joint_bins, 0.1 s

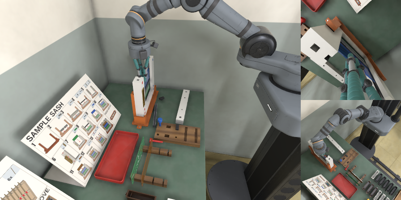R joints 32 -24 51 68 -21 73 -114, 651 -149 976, -2 -1 -100, 100 -6 -2, 9. Torso joints 825. Base. Camera 478 600 1468, 14 -76 -64, -99 -15 -3

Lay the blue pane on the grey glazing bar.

129 127 129 130 130 124 129 0 128 128 128 128
